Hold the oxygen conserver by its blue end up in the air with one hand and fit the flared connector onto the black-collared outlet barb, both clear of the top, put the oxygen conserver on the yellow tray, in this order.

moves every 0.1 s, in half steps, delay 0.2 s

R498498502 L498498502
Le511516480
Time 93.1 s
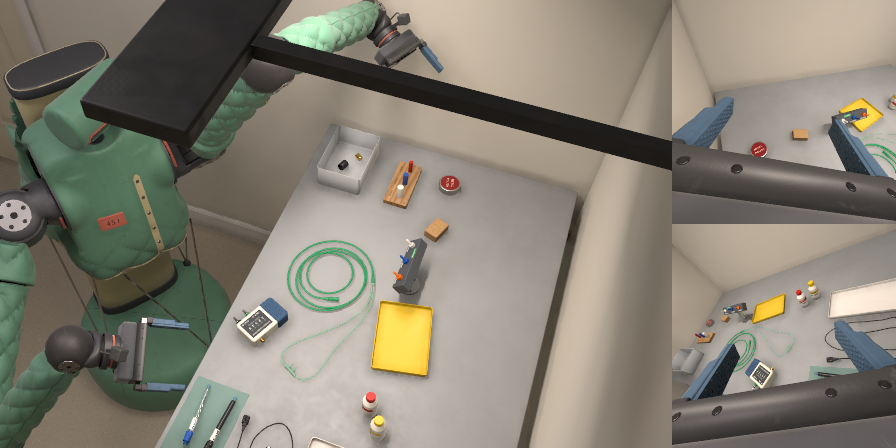C552 R431832426591540514501529404110e305907405 L560814609564541435426508433110e468743545

Le526532463
Le536544453
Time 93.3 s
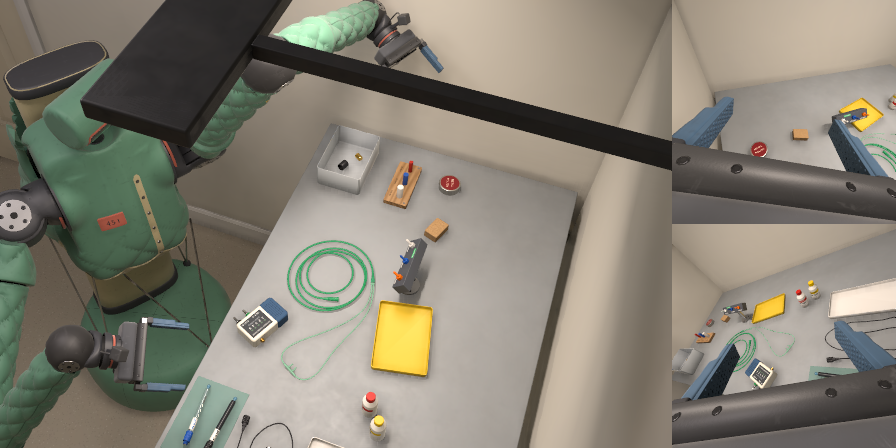C552 R431832426591540514501529404110e305907405 L560814609564541435426508433110e469743545

Le540548452
Le541550456
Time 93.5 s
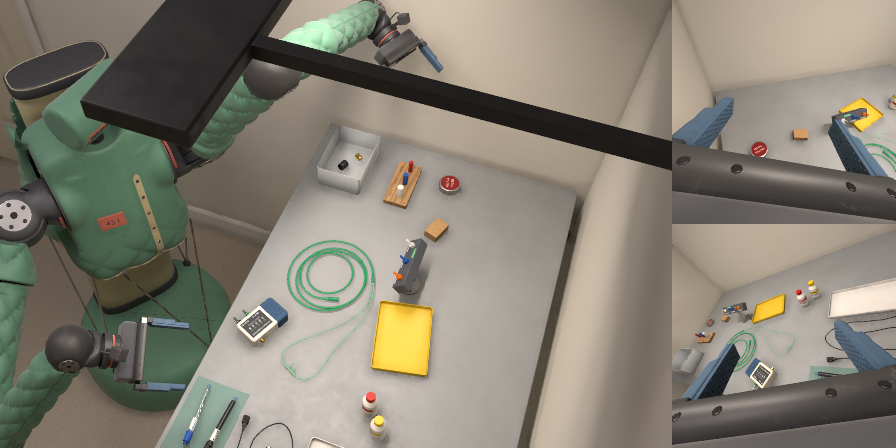C552 R431832426591540514501529404110e305907405 L560814609564541435426508433110e471746543

Le541552458
Le539552459
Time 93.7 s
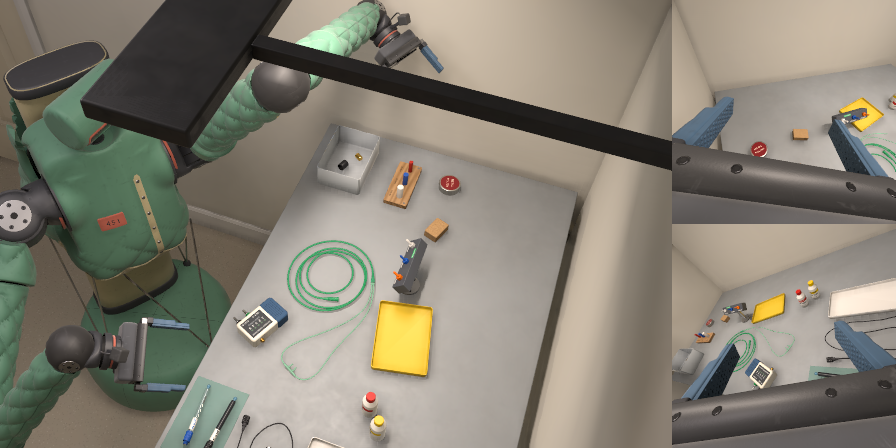C552 R431832425591540514501529404110e305907405 L560814609564541435426508433110e475750539

L498496500e534550462
L490480490499498492500e485510470
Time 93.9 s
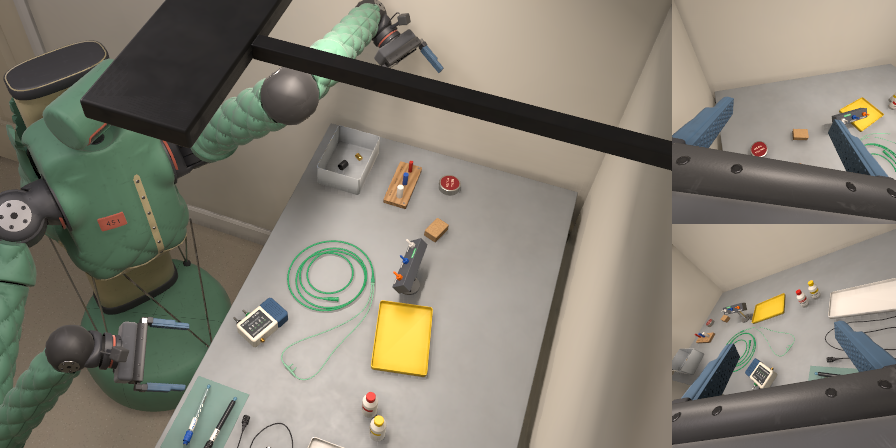C552 R431832426591540514501529404110e305907405 L560814609564541435426508433110e479755535

L481458473499494484500e430474470
L468430457501490473500e403474446
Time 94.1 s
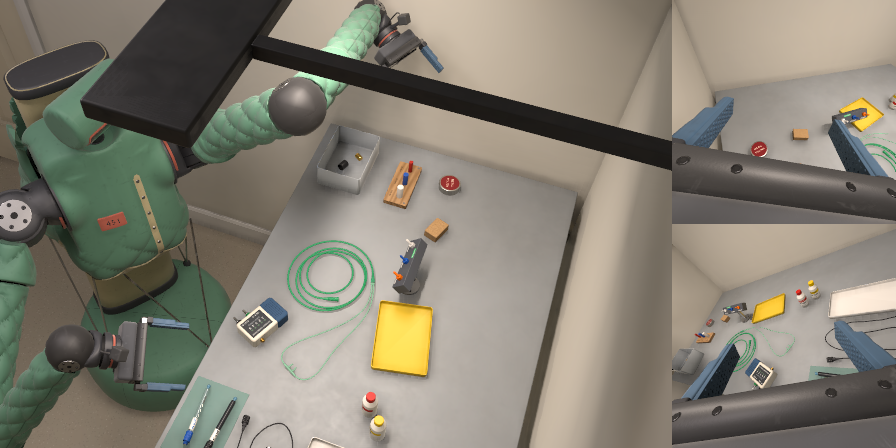C552 R431832426591540514501529404110e305907405 L560814609564541435426508433110e483760532

L462414444502486467500
R498498498 L462412436502484465500
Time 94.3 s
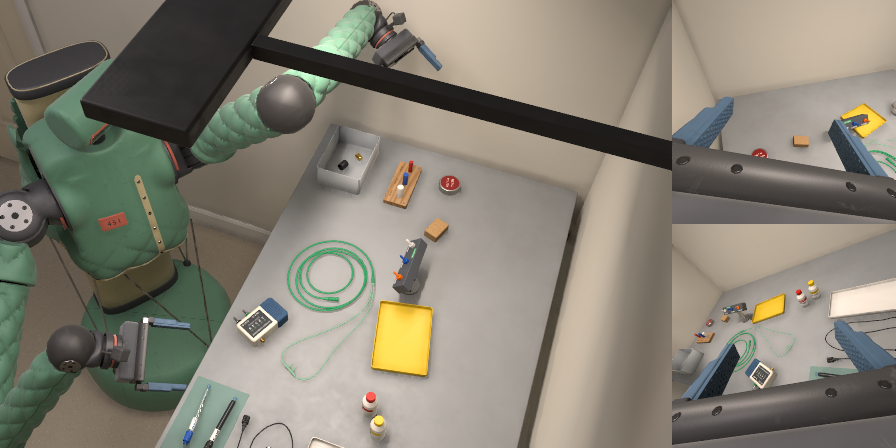C552 R432832426591540514501529404110e305907405 L558809605568536437429514431110e477757530

L464412435502486465500
L463412439502486463500
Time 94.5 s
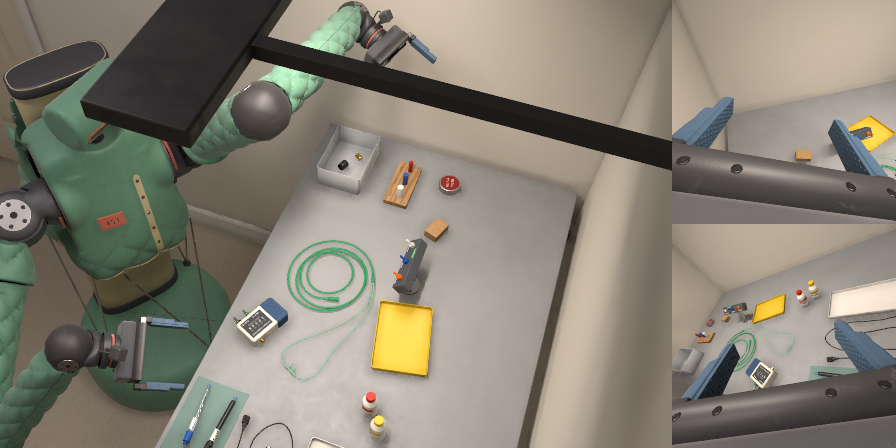C552 R431832426591540514501529404110e305907405 L554800598576528441435523427110e466755523

L461414442502488463500
L461416442502488463500e430574403
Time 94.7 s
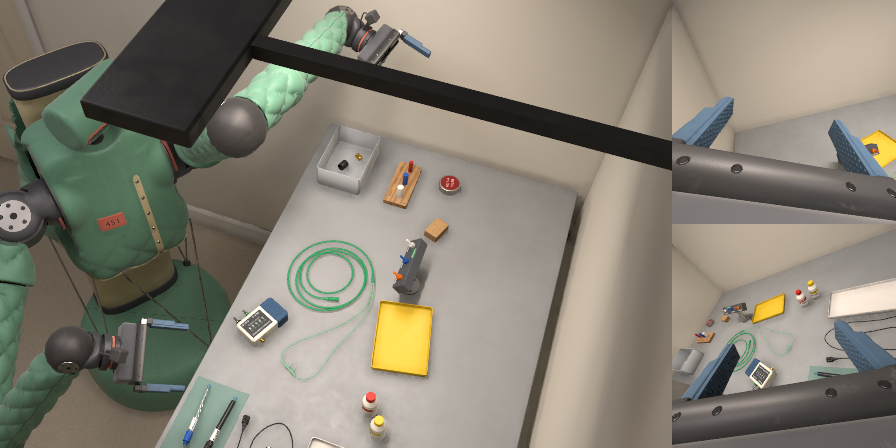C552 R431832425591540514501529404110e305907405 L550790591582518445443532424110e455757514

L463418441502488463500e472618387
L467428441502492463500e505642389
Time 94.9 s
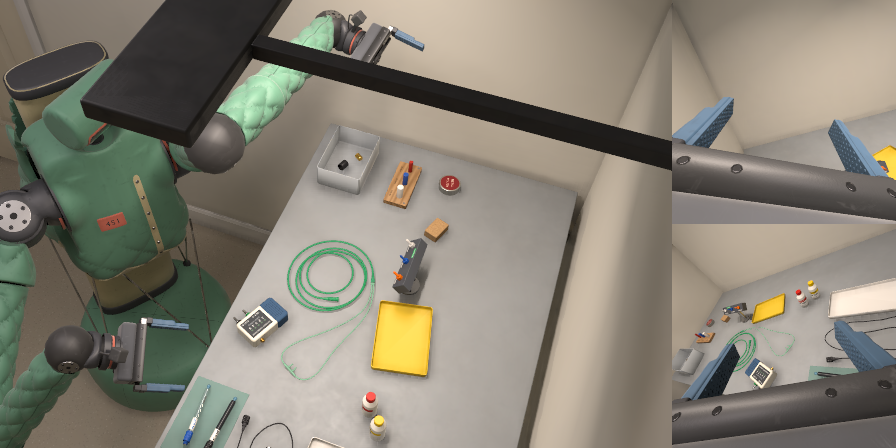C552 R431832425591540514501529404110e305907405 L546781585586507449451540422110e444760506

R505498503 L469430440503494461500e519654399
L468432445503496459500e524646419
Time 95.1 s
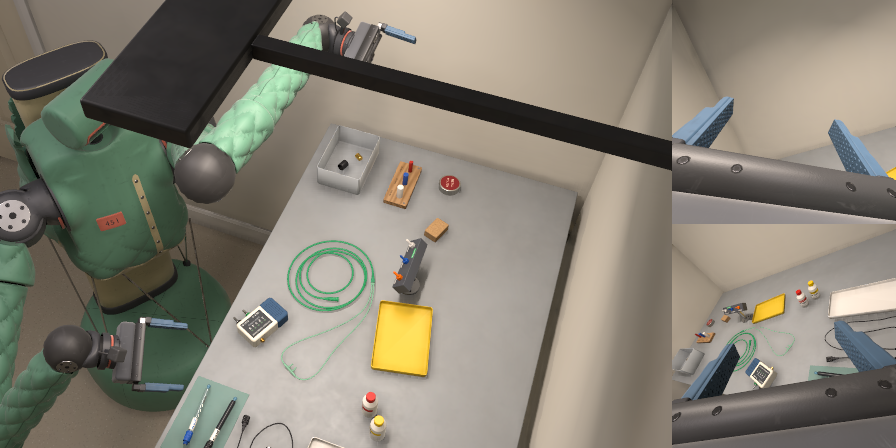C552 R431831425591540514501529404110e305907405 L543775580588499453458545421110e440770495

L467438449503500459500e525634435
L467444453503502459500e530626450
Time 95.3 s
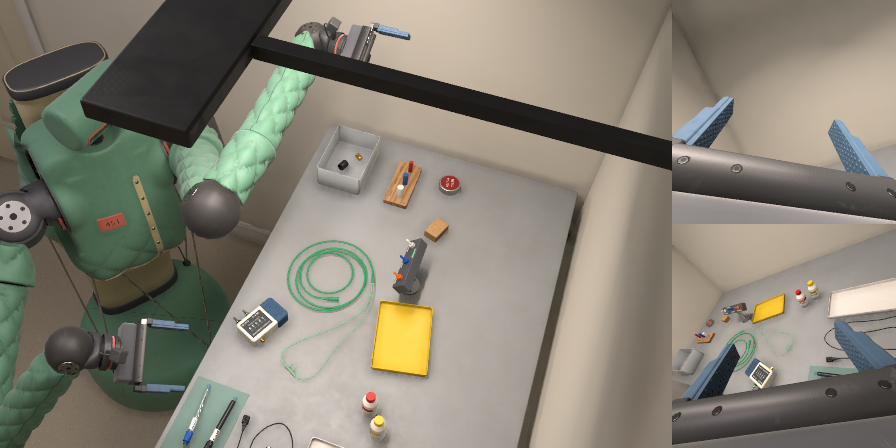C552 R431832425591540514501529404110e305907404 L539767573588487455467551421110e442785485

L470450457505506461500e544624460
L474456458507508460500e554618472
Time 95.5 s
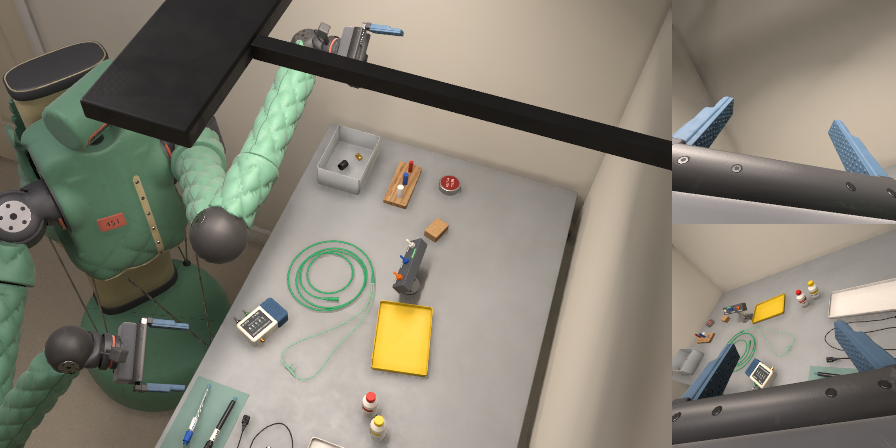C552 R431832425591540514501529404110e305907404 L535760566585473455477558422110e445797479

L477464463507510460500e562614483
L476468470508512462500e566604495
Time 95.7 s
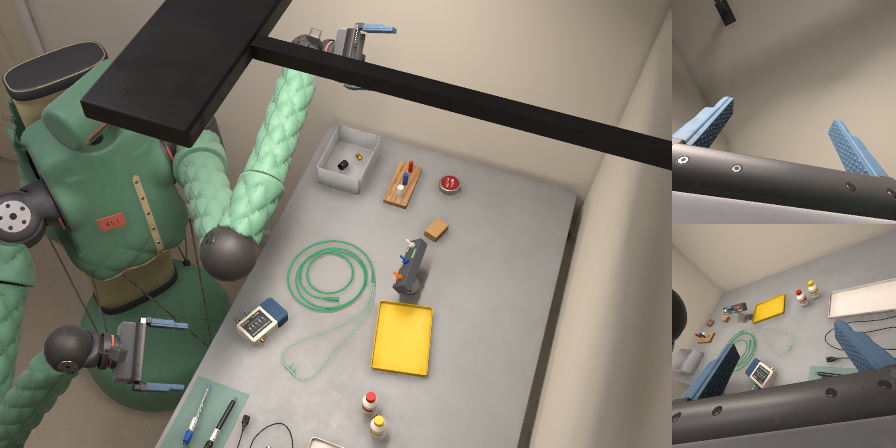C552 R431832425591540514501529404110e305907404 L531754560579462452484562423110e450808476

L477470474510512464500e572600504
L485480484508510474500e551574503
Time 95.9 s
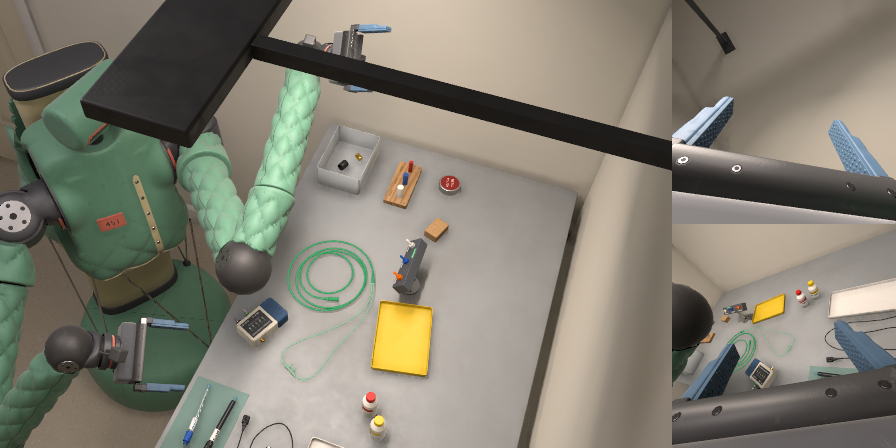C552 R431832425591540514501529404110e305907404 L529751556572453448490566426110e456819474

L495492497e520542499
hold
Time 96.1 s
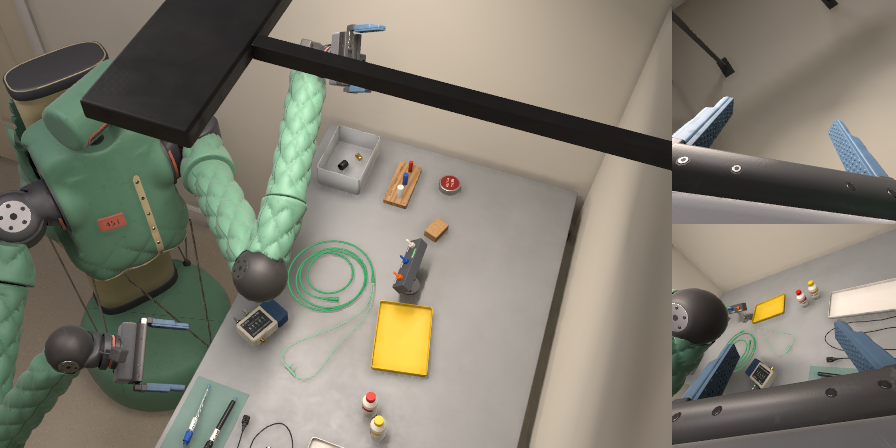C552 R431832425591540514501529404110e305907404 L526748553564447444495570429110e464827475

R498498502 L501498504
hold
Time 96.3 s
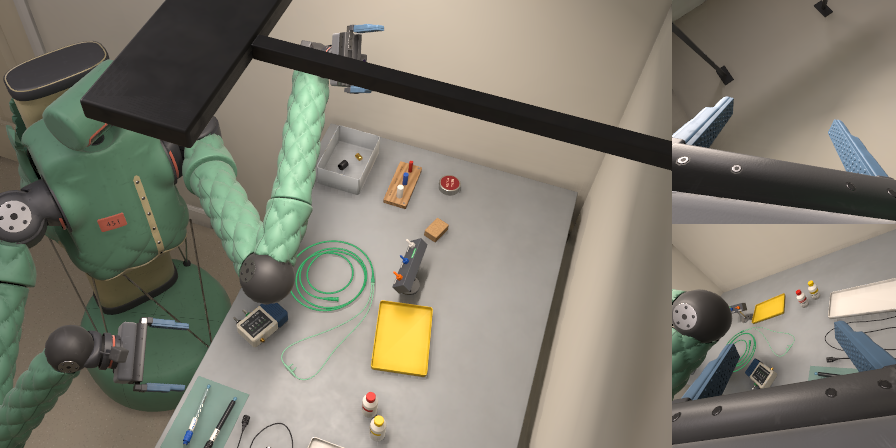C552 R431832425591540514501529404110e305907404 L526748553561446443496570429110e467830476

hold
L503500506
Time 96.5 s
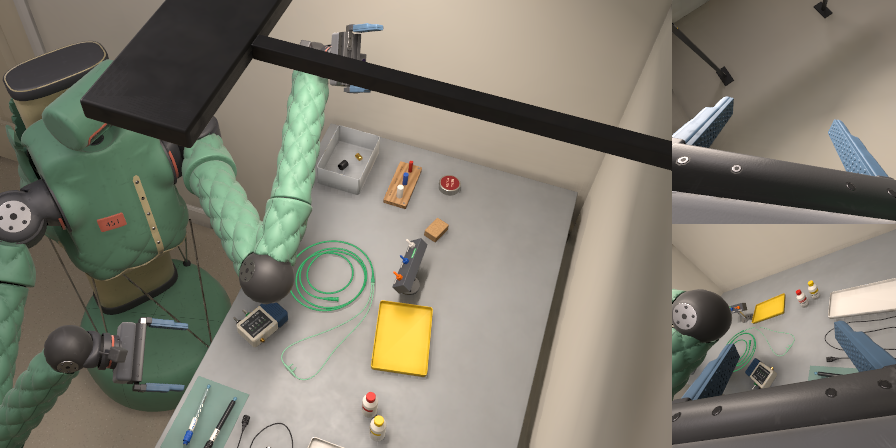C552 R431832425591540514501529404110e305907404 L526747553561446443496570429110e467830476

R501496504 L505498507
hold
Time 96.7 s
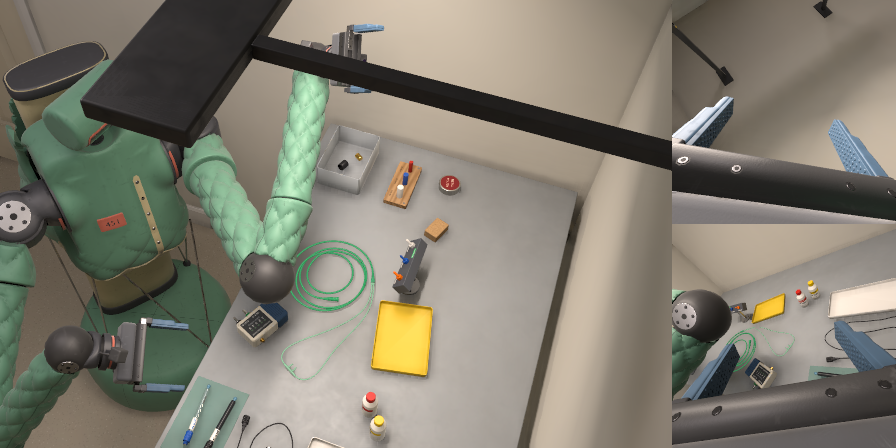C552 R431832425591540514501529404110e305907404 L526748552561446443496570429110e468830476

L503498508
hold
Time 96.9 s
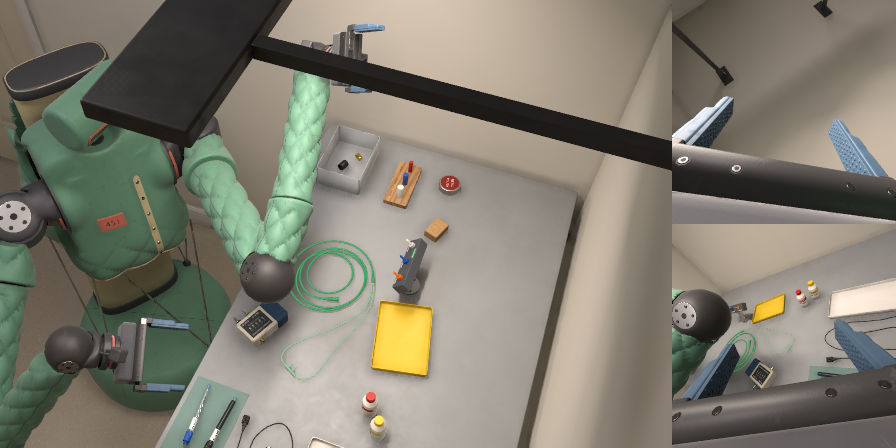C552 R431832425591540514501529404110e305907404 L527748553561446443496570429110e468830476

hold
R501498504499500506500 L489488494503504485500e527550505
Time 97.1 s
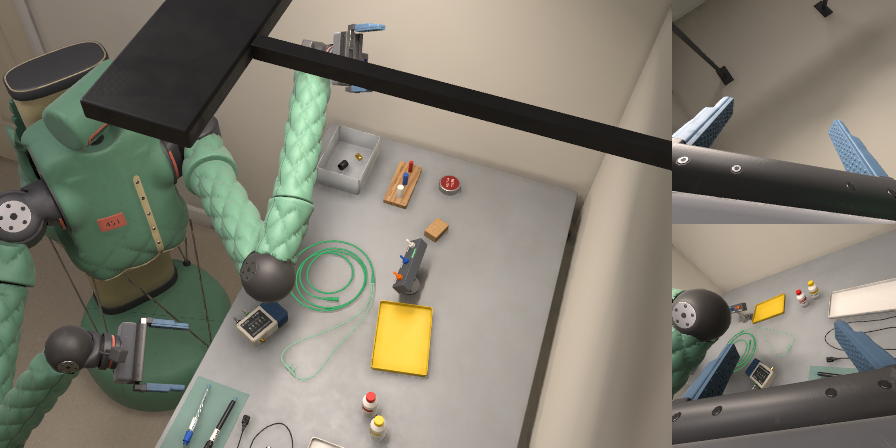C552 R431832425591540514501529404110e305907404 L527748553561446443496570429110e468830476

R501500504498500513500 L479476483509510472500e547562512
R503502504495500517500 L478472479515512467500e561562524
